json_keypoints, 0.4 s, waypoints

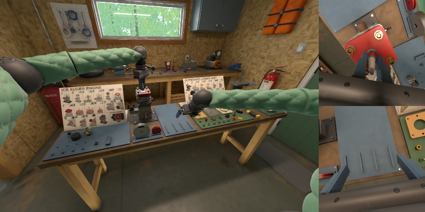R 648 -337 126, 57 -1 -82, -1 -100 0, 106. L 860 -98 257, -1 0 -100, -75 66 0, 20. Base. Camera 150 -28 518, 83 -22 -50, -26 -97 0
{"right": {"points": [578.9, -336.0, 224.0, 648.2, -273.8, 125.6, 647.3, -399.5, 125.8]}, "left": {"points": [860.3, -97.7, 377.3, 844.7, -85.0, 257.3, 874.3, -111.4, 257.2]}, "base": [0.0, 0.0, 0.000]}

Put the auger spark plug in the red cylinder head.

{"right": {"points": [578.5, -336.5, 224.1, 647.8, -274.3, 125.8, 646.9, -399.9, 125.9]}, "left": {"points": [860.0, -98.0, 371.3, 853.1, -84.7, 251.3, 865.9, -111.9, 251.3]}}
